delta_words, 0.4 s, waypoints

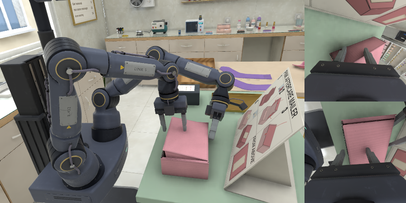R 50 450 669, 10 99 -3, 97 -11 -23, 66. L 189 496 662, -34 75 -56, -18 -64 -75, 54. Base. Camera 545, -3 45 89, 100 7 0

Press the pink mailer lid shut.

R left 1 down 15 away 1 tipaway 2 tipleft 8 close 1 L right 0 B500500500
